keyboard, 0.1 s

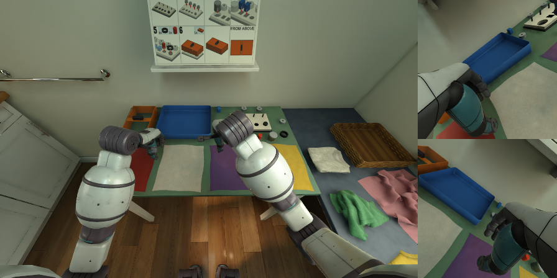R 44 543 401, 1 100 0, -8 0 100, 48, tips 22 24 153, 30 93 155, 6 93 154. L -240 589 393, 0 100 0, -11 0 -99, 50, tips 22 -22 153, 30 -93 154, 6 -94 154. Base. Head 0 52. Camera 694, 0 79 61, 100 0 0

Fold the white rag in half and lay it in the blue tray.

R> a15 f10 s5 z4 L> d1 f4 s3 e1 z2
